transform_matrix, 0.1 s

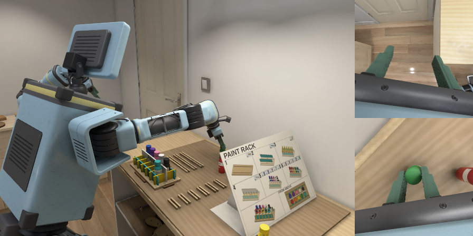R 713 -308 103, 28 -30 -91, -71 -70 1, 27. L 414 395 339, 57 0 -82, -41 -86 -29, 70. Base. Camera -354 -932 651, 71 63 -30, 66 -75 -1
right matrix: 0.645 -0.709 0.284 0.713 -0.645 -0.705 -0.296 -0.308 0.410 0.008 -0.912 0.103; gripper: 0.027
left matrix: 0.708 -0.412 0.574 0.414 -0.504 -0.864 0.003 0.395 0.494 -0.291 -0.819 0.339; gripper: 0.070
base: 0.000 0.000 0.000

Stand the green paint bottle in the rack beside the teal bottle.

right matrix: 0.645 -0.709 0.284 0.713 -0.645 -0.705 -0.296 -0.308 0.410 0.008 -0.912 0.111; gripper: 0.000
left matrix: 0.708 -0.412 0.573 0.414 -0.504 -0.864 0.003 0.396 0.494 -0.291 -0.819 0.339
